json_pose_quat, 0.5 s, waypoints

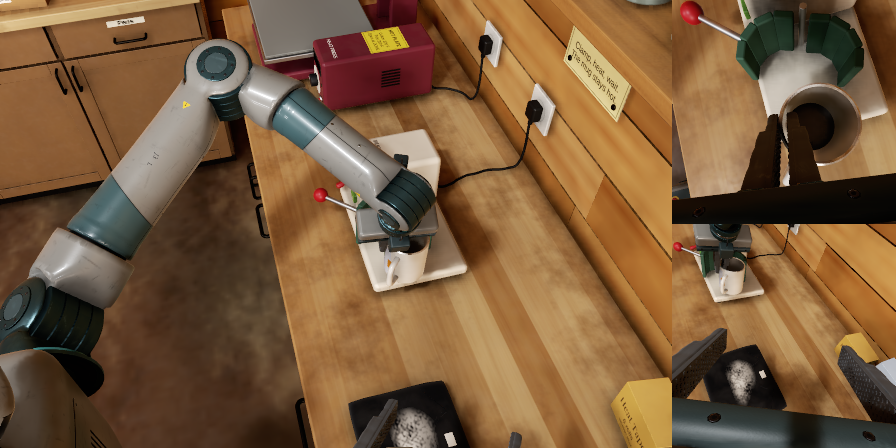R 542 -47 1233, 52 65 -56, 82 -55 12, 128. L 606 388 1022, 5 42 -91, 99 -13 0, 8. Camera 383 -273 1889, 12 64 -76, 97 -23 -4
{"right": {"position": [0.542, -0.047, 1.233], "rotation": [0.172, -0.765, -0.441, -0.437], "gripper": 0.128}, "left": {"position": [0.606, 0.388, 1.022], "rotation": [0.144, -0.734, -0.644, -0.161], "gripper": 0.008}}

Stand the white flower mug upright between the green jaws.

{"left": {"position": [0.592, 0.416, 1.021], "rotation": [0.161, -0.660, -0.719, -0.147], "gripper": 0.000}}
